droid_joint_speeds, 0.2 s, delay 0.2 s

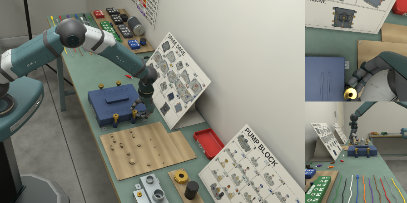R joints -33 49 82 49 33, 506 331 69, -60 0 -80, 80 0 -60, 23, tips 15 26 125, 23 67 125, 6 61 123. Torso joints 677. Base. Camera 782 -706 1109, -15 73 -67, 94 30 12

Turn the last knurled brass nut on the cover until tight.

[0.00, -0.01, 0.03, -0.02, 0.00, 0.74, 0.000, 0.000, 0.000, 0.000, 0.000, 0.000, 0.000, 0.016, 0.008, 0.000, 0.000, 0.000, 0.00]
